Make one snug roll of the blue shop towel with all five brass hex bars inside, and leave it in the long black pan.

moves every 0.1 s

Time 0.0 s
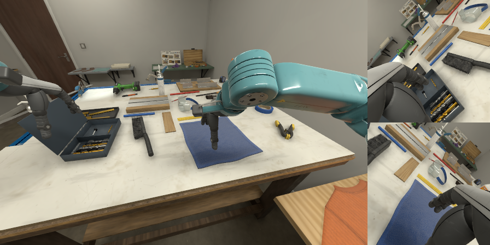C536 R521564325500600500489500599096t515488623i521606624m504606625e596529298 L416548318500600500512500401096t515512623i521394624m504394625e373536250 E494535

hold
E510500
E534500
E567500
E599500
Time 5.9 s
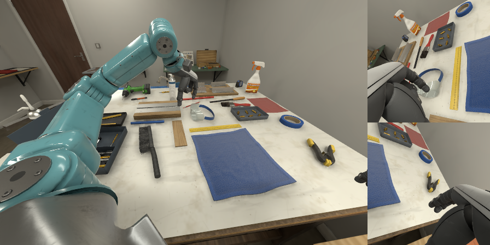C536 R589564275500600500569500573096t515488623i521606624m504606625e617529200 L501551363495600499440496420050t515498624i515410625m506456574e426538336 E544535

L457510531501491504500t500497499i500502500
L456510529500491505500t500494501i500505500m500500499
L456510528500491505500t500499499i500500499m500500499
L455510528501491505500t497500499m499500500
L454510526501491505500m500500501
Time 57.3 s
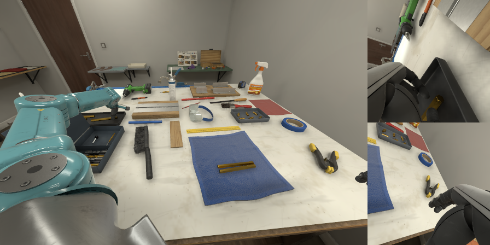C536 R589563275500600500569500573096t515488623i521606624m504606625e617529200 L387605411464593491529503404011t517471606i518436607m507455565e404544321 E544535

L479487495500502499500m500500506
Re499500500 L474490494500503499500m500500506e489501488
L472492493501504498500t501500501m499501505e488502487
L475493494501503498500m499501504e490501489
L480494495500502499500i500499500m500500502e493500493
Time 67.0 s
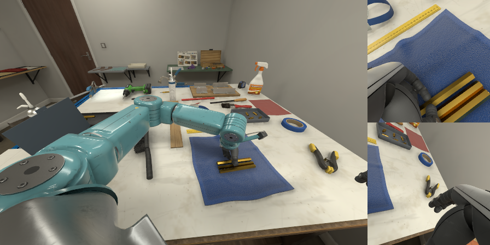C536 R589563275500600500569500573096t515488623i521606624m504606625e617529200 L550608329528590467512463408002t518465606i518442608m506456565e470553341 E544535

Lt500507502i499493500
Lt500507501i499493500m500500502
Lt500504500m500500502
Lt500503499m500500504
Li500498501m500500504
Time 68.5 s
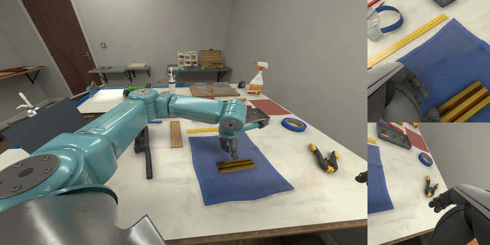C536 R589563275500600500569500573096t515488623i521606624m504606625e616529200 L545597331526591468515463408011t518471607i517434608m506457574e466547342 E544535

L455491523501498506500
L452491525501497506500
L451491525501497506500
L452491525501497507500e460491496
L451492525500497507500e461491494
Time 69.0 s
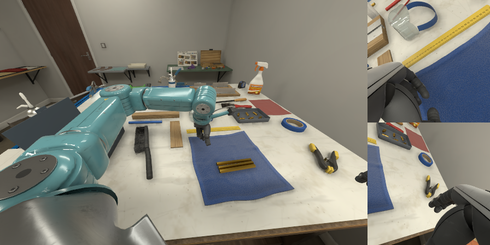C536 R589563275500600500569500573096t515488623i521606624m504606625e617529200 L520593344518594470523467409011t518471607i517435608m506457574e445544342 E544535

L451492525500497507500
L451492525501497507500
L451491525501497507500
L450493524501497507500
L450493524501497507500
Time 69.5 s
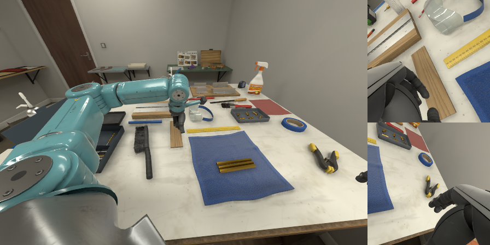C536 R589563275500600500569500573096t515488623i521606624m504606625e617529200 L493588357508596472532471410011t518471607i517435608m506457574e425542336 E544535

L450493523501497507500
L450494523501497507500
L450494522501497507500
L450495521501497507500
L449496521501497508500
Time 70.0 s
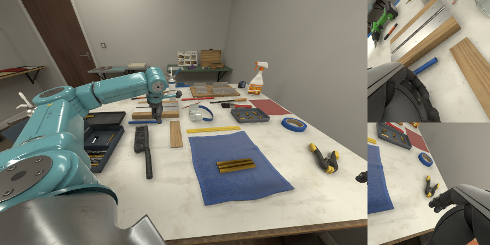C536 R589563275500600500569500573096t515488623i521606624m504606625e617529200 L466585369498596473540476411011t518471607i517435608m506457574e411542328 E544535

L448496520501497508500
L448496519501497507500
L448497519501497507500
L448497518501497507500
L448498517501497507500
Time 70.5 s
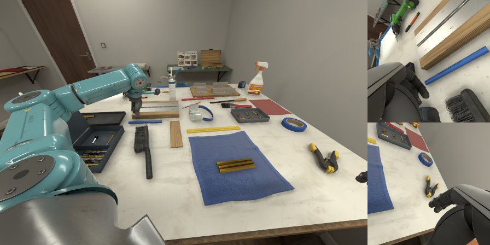C536 R589563275500600500569500573096t515488623i521606624m504606625e617529200 L438583379487595473548482414011t518471607i517435608m506457574e402542320 E544535

L447499516502497507500
L447499516502497508500e490502490
L447499515501497508500e492504493
L447500515501496507500
L446500514501496507500
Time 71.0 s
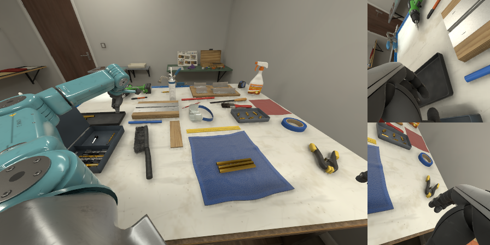C536 R589563275500600500569500573096t515488623i521606624m504606625e616528200 L412582386477594474554489416011t518471607i517435608m506457574e398543315 E544535

L446501514501497508500
L446501515502497508500
L447502515502497507500
L448506515501498506500
L449511516501498506500
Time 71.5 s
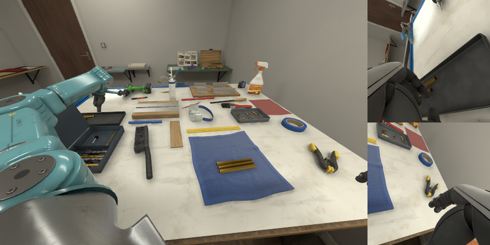C536 R589563275500600500569500573096t515488623i521606624m504606625e617529200 L380584394467590473560498420011t518471607i517435608m506457574e398542315 E544535

L452517517501498506500
L458520516501499505500
L468518513
L479513509502500501500
L490507505501500501500
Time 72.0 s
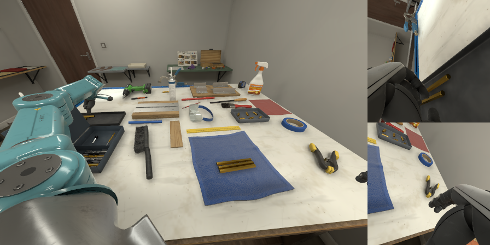C536 R589563275500600500569500573096t515488623i521606624m504606625e617529200 L359592400462588473562502422011t518471607i517435608m506457574e405544323 E544535

L498503503
hold
hold
L500500500
Lt512495503i499493504m500500502
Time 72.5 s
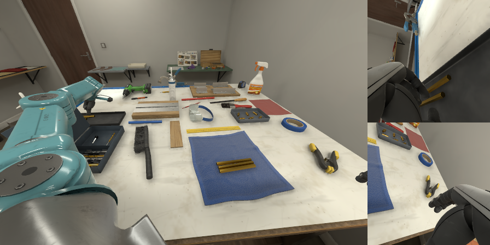C536 R589563275500600500569500573096t515488623i521606624m504606625e617529200 L359593401461588473562503422011t518471607i517434608m506457574e406544324 E544535

Lt535477500i498471511m498488532
Lt545459489i505438500m496445551
Lt535446474i508438489m498401529
Lt508446466i508458483m500403494
Lt490461473i506483489
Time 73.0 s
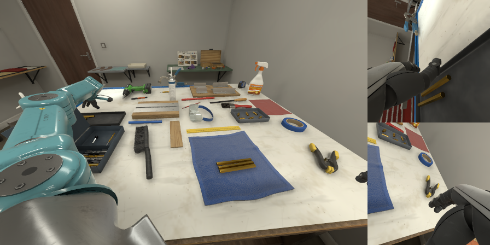C536 R589563275500600500569500573096t515488623i521606624m504606625e617529200 L359593401461588473562503422034t567409582i523363603m504357612e406544324 E544535

Lt488479485i504494495m501487490
Lt493494498i503502502m500509507
Lt497507509i502512510m500555522
Lt492515516i502519514m501597495
Lt482521517i502521514m501593454
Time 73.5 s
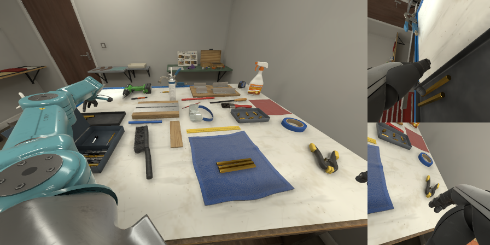C536 R589563275500600500569500573096t515488623i521606624m504606625e617529200 L359593401461588473562503422000t552407586i528375613m505431619e406544324 E544535

Lt481517511m501552439
Lt484510505i501507504
Lt492504501i500507503
Lt498503502m500500496
L500501500t500502501
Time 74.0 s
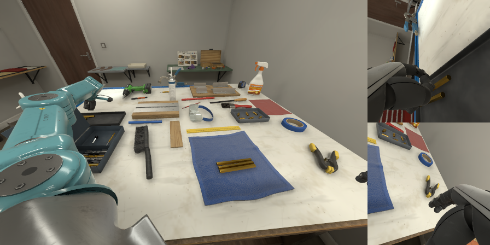C536 R589563275500600500569500573096t515488623i521606624m504606625e617529200 L359593401461588473562503422000t533421594i529390621m506460565e406544324 E544535

L499509498i500501501
L498517497499501499500
L497519497498502498500
L498516498
L499512499499500499500
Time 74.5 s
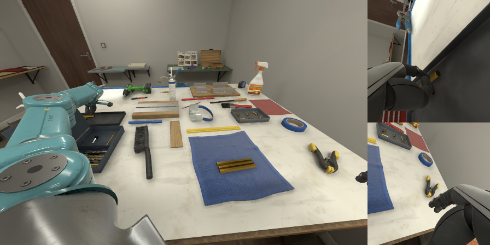C536 R589563275500600500569500573096t515488623i521606624m504606625e617529200 L358601400462588472561501421000t533422595i529390621m506460564e406545324 E544535

L500509500
L501505500
hold
hold
Li502502501
hold
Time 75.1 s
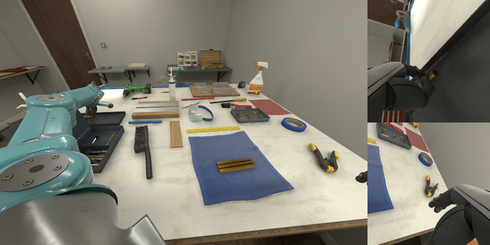C536 R589563275500600500569500573096t515488623i521606624m504606625e616529200 L358602400462588472561501421000t533422595i527389621m506460564e406545324 E544535

L500503500500500500500
L500504500501500500500i503502500
L500504500502501501500
L500505500
L501504500501500500500
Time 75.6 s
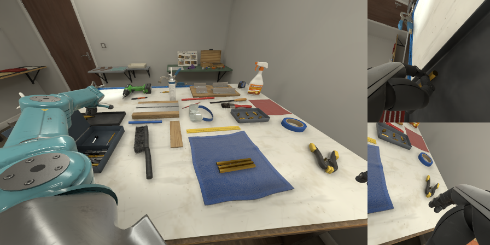C536 R589563275500600500569500573096t515488623i521606624m504606625e616529200 L358603400461589476560505420000t533422595i528390621m506460564e404545322 E544535

L501505500502500500500i503502501
L501505500502500501500
L501505500502500501500
L501505500501501500500i503502501
L501504500501501500500
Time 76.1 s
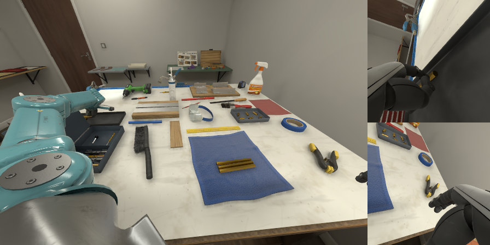C536 R589563275500600500569500573096t515488623i521606624m504606625e616529200 L358604400459589481560511421000t533422595i528390621m506460564e402544320 E544535

L501504501501501500500
L501505501502500500500
L501505501502500500500i504502500
L501505500501501500500
L501505500501501501500
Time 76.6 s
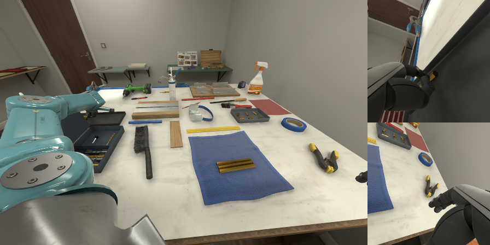C536 R589563275500600500569500573096t515488623i521606624m504606625e616529200 L358605400457589486560516422000t533422595i529390621m506460564e400544318 E544535

L502505501501501501500
L504504502501500500500
L506504502
L509503502500501499500
L511503502
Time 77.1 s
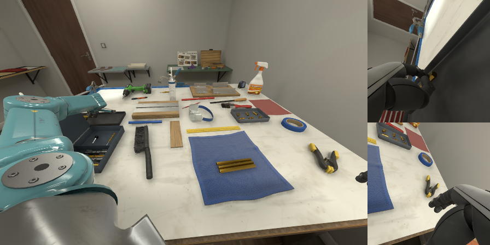C536 R589563275500600500569500573096t515488623i521606624m504606625e616529200 L359605401456589489560520423000t533422595i530389620m506460564e400544318 E544535

L507502501i502504502
Li502505502
L502502501
Li501506502
L502501501498501500500
L501496503496501500500i501507502
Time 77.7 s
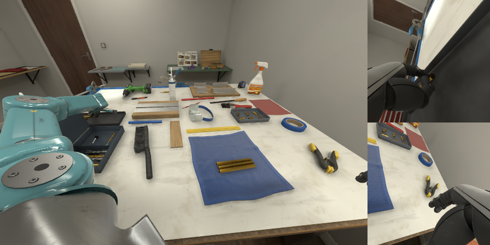C536 R589563275500600500569500573096t515488623i521606624m504606625e617529200 L361605401455589488560520422000t533422595i530389621m506460564e400543318 E544535

L499492504494502500500
L497492505493502500500
L496494506493503501500i500500501
L496497508493503501500i498497499
L496499507493503502500i498496499
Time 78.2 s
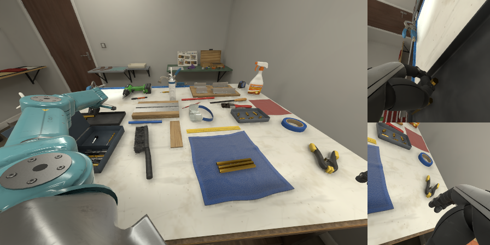C536 R589563275500600500569500573096t515488623i521606624m504606625e617529200 L359602404454586479556510418000t533422595i529393622m506460564e404545322 E544535

L498503504
L499507501
L500507498499499500500
L501505495499498499500
L502502493499497499500
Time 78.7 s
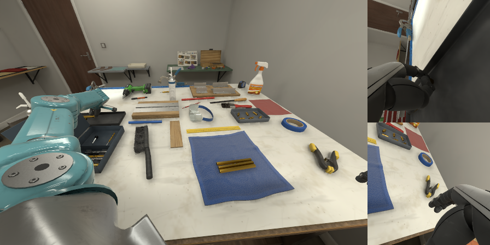C536 R589563275500600500569500573096t515488623i521606624m504606625e616529200 L359605403454586476556508418000t533422595i529390621m506460564e407546325 E544535

L502500492499497499500
L502499491499496499500
L502499492498497499500i500501500
L501500495499498499500
L501499498
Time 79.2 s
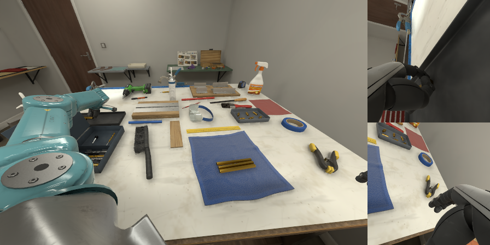C536 R589563275500600500569500573096t515488623i521606624m504606625e617529200 L360604399456586473560505421000t533422595i529390621m506460564e405545323 E544535

L501491501
L501484504499501500500
L501484505498503502500
L502488506498506503500
L502493507497510504500
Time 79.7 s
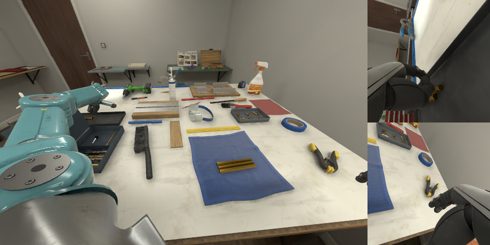C536 R589563275500600500569500573096t515488623i521606624m504606625e616529200 L361598402453584473555505417000t533422595i529390621m506460564e405545323 E544535

L501496507496513504500
L502497508496515505500
L502496509496516506500
L502497508495515506500
L501497507496514505500
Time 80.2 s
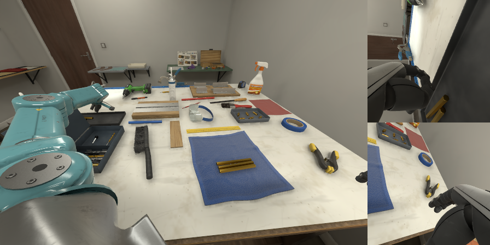C536 R589563275500600500569500573096t515488623i521606624m504606625e617529200 L361596406440577481533502406000t533422595i529390621m506460564e403544321 E544535

L501498506497511504500
L501498504498507502500
L501499502499504501500
hold
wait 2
Lt499507508i498500501
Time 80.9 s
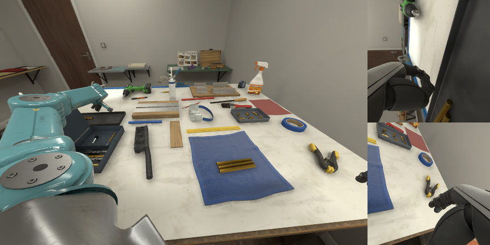C536 R589563275500600500569500573096t515488623i521606624m504606625e617529200 L361595408435574486521500402000t533422595i529390621m506460564e402543320 E544535

Lt497528523i494501502m500499503
Lt491561531i491503502m500498507
Lt487572522i489505502m501499507
Lt485562507m501499505
Lt490538496m500498504
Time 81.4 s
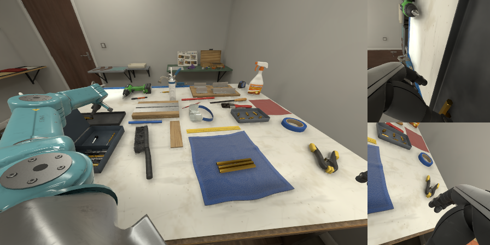C536 R589563275500600500569500573096t515488623i521606624m504606625e617529200 L361595408435574486521500402053t521494627i517394624m506459571e402543320 E544535

hold
hold
Lt499496501i500502501
Lt499488501i499507501
Lt500484501i500511501
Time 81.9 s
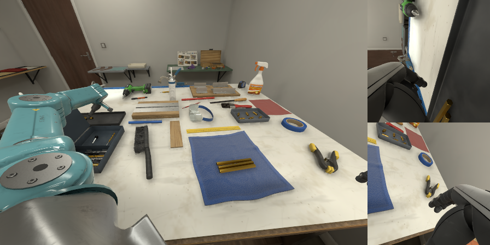C536 R589563275500600500569500573096t515488623i521606624m504606625e617529200 L361595408435574486521500402064t515506624i515398625m506457574e402543320 E544535

Lt500488500i500512500
Lt500489500i500508499
Lt500488500i500509500
Lt500486500i500512500
Lt500488500i500512500
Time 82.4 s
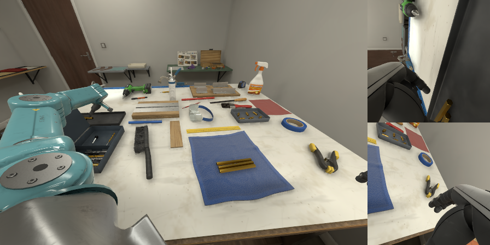C536 R589563275500600500569500573096t515488623i521606624m504606625e617529200 L361595408435574486521500402034t515485625i515416626m506457574e402543320 E544535

Lt500491500i500511500
Lt500492500i500512500
Lt500500499i500504500
Lt501494498i501509498m500500498
Lt500498500i500504500m500499500
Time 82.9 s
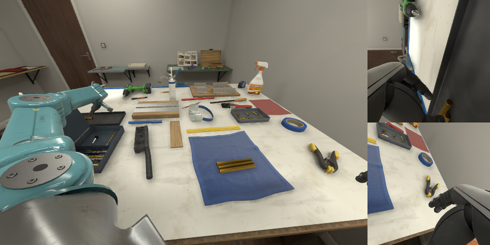C536 R589563275500600500569500573096t515488623i521606624m504606625e617529200 L361595408435574486521500402018t515476624i516430625m506457574e402543320 E544535

Lt500497500i500505499
Lt500493499i500508498m500500498
Lt500501500i499500500m500500501
Lt500497500i500503500m500501500
Lt499504501i499495501m500500502
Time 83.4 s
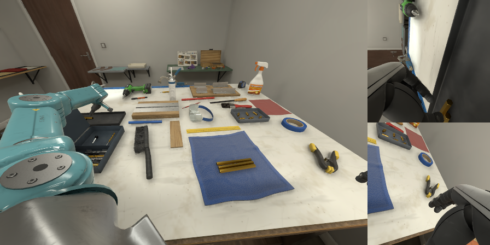C536 R589563275500600500569500573096t515488623i521606624m504606625e617529200 L361595408435574486521500402011t516472624i515435625m506457573e402543320 E544535

Lt500502501i500498501
hold
Lt500501500
B499501500
B497508500
B493518500
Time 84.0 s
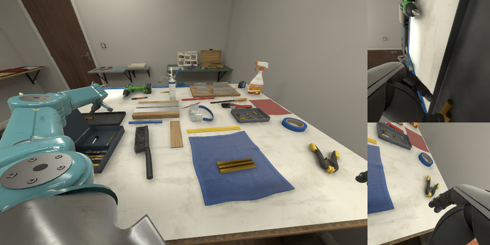C536 R589563275500600500569500573096t515488623i521606624m504606625e615529200 L361595408435574486521500402014t515474624i515433626m506457574e401543321 E544535

B490522500
B493517500
hold
hold
hold
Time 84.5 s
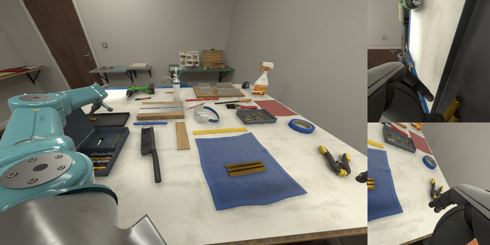C536 R589563275500600500569500573096t515488623i521606624m504606625e616529200 L361595408435574486521500402014t515474624i515433626m506457574e402543320 E544535

hold
hold
hold
hold
L499508499501501500500
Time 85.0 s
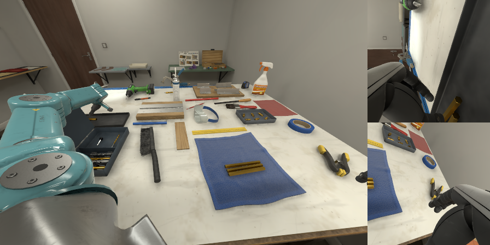C536 R589563275500600500569500573096t515488623i521606624m504606625e616529200 L361595408435574486521500402014t515474624i515433626m506457574e402543320 E544535

L498515499502501500500
L498517499502501501500
L499514500
L500512500
L500509500
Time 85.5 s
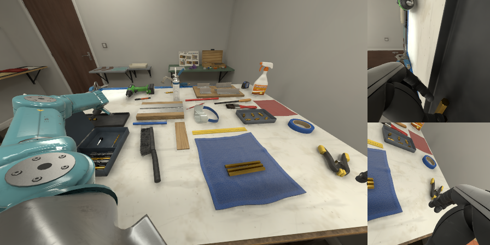C536 R589563275500600500569500573096t515488623i521606624m504606625e617529200 L360602408434574488520503402014t515474624i515433626m506457574e402544320 E544535

L500508500
L500507500
L500505500
hold
hold
Lt500498500i500504500
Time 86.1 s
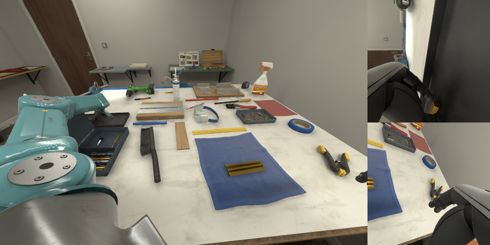C536 R589563275500600500569500573096t515488623i521606624m504606625e617529200 L360605408434574488520503402014t515474624i515433626m506457574e403545321 E544535

L500500500t500496500i500506500
Lt500496500i500506500
Lt500496500i500506499
Lt500496500i500506500
Li500506500
